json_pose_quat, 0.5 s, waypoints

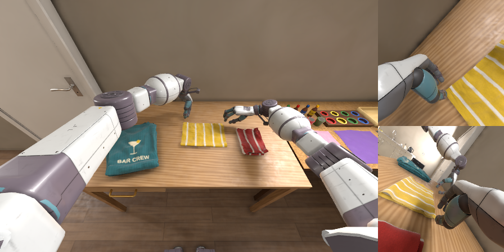R 761 -272 861, 14 50 -86, 15 85 51, 22, tips 22 37 153, 30 79 154, 6 79 154. L 814 20 858, -49 12 -86, -84 20 51, 26, tips 21 -35 153, 30 -81 154, 6 -82 154. Base. Head 0 49. Camera 106 -1 1546, 66 0 -75, 0 -100 0
{"right": {"position": [0.761, -0.272, 0.861], "rotation": [0.049, 0.089, 0.959, 0.263], "gripper": 0.022, "thumb": [0.022, 0.037, 0.153], "index": [0.030, 0.079, 0.154], "middle": [0.006, 0.079, 0.154]}, "left": {"position": [0.814, 0.020, 0.858], "rotation": [0.164, 0.598, -0.757, -0.206], "gripper": 0.026, "thumb": [0.021, -0.035, 0.153], "index": [0.030, -0.081, 0.154], "middle": [0.006, -0.082, 0.154]}, "base": [0.000, 0.000, 0.000], "head": [0.001, 0.849]}

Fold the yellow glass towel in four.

{"right": {"position": [0.761, -0.261, 0.924], "rotation": [0.011, 0.070, 0.987, 0.142]}, "left": {"position": [0.812, 0.021, 0.926], "rotation": [0.104, 0.611, -0.774, -0.129], "thumb": [0.021, -0.034, 0.154], "index": [0.030, -0.082, 0.155], "middle": [0.006, -0.082, 0.155]}}
